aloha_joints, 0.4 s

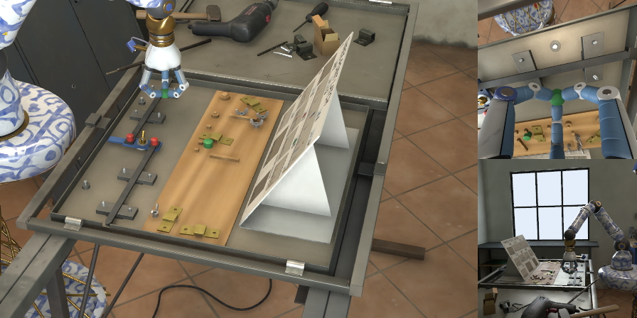R joints 11 30 51 113 -31 51 10, 418 207 950, 1 0 -100, 68 73 0, 17, tips 0 -16 131, 14 7 131, -14 8 131. Torso joints 542. Base. Camera 1014 -1362 2024, -20 77 -61, 97 26 1
[0.193, 0.528, 0.897, 1.980, -0.543, 0.884, 0.175, 0.12, 0.000, -0.016, 0.131, 0.014, 0.007, 0.131, -0.014, 0.008, 0.131, 0.542, 0.000, 0.000, 0.000]

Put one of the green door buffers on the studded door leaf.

[0.192, 0.473, 0.981, 2.171, -0.557, 0.782, 0.112, 0.01, 0.000, -0.011, 0.128, 0.004, 0.002, 0.125, -0.004, 0.002, 0.124, 0.542, 0.000, 0.000, 0.000]
